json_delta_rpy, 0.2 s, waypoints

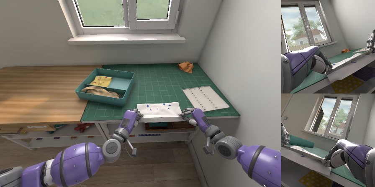R 502 -207 25, 56 50 -66, 69 14 70, 0, tips 14 40 125, 23 48 125, 4 47 125, -13 47 121. L 488 16 25, 63 -42 -66, -70 5 -71, 0, tips 13 -46 124, 22 -50 126, 2 -51 126, -13 -47 122. Base. Head 2 45. Camera 168 3 514, 71 3 -71, 4 -100 0

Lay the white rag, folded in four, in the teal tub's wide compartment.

{"right": {"position": {"x": -2.0, "y": -0.5, "z": 0.3}, "rotation": {"roll": 0.1, "pitch": 0.4, "yaw": 0.2}, "grip": 0.01, "thumb": {"thumb_x": 2.0, "thumb_y": -0.5, "thumb_z": -2.5}, "index": {"index_x": -1.6, "index_y": 7.0, "index_z": 0.0}, "middle": {"middle_x": -0.1, "middle_y": 10.5, "middle_z": -0.5}, "ring": {"ring_x": -1.0, "ring_y": 14.6, "ring_z": 1.5}}, "left": {"position": {"x": -2.1, "y": -0.2, "z": 1.1}, "rotation": {"roll": -0.1, "pitch": 0.2, "yaw": 0.0}, "thumb": {"thumb_x": 3.5, "thumb_y": -2.5, "thumb_z": -3.5}, "index": {"index_x": -1.5, "index_y": -1.0, "index_z": -2.0}, "middle": {"middle_x": 1.3, "middle_y": -6.5, "middle_z": -1.5}, "ring": {"ring_x": -1.0, "ring_y": -12.5, "ring_z": 1.0}}, "base": {"forward": -0.2, "left": 0.0, "turn_left": 0.0}, "head": {"pan": -0.1, "tilt": 0.0}}
